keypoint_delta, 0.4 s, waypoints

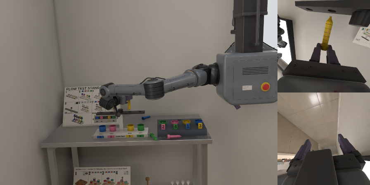R 607 461 1666, 57 81 -10, 16 0 99, 94. L -83 362 1629, 56 5 83, -83 0 56, 24. Camera 606, -1 20 98, 100 5 0

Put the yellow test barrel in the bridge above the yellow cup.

R500500500500500500500500500 L500529500504501497496500502
